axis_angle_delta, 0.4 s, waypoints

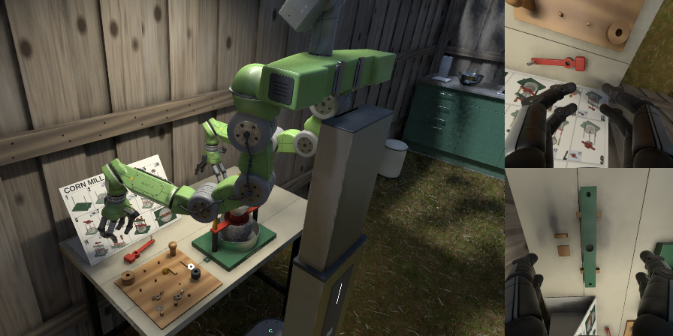R 595 -137 116, 0 0 -100, -100 -1 0, 126, tips 18 -82 142, 18 82 142, -18 82 142, -18 -82 142. L 502 395 132, 13 3 -99, -26 97 0, 36, tips 18 26 146, 18 -26 146, -18 -26 147, -18 26 146. Base. Camera -464 858 932, 56 -69 -46, -75 -66 7

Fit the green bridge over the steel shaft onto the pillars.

right position: -0.2 -0.1 -4.8; gripper: 12.5; thumb: 0.0 1.3 0.5; index: 0.0 -1.2 0.5; middle: 0.0 -1.4 0.5; ring: 0.0 1.7 0.4
left position: 0.0 0.0 0.0; rotation: 0.29 -0.95 0.07 0.1; index: 0.0 0.1 0.0; middle: 0.0 0.0 0.0; ring: 0.0 0.0 0.0
base: 0.0 0.0 0.0
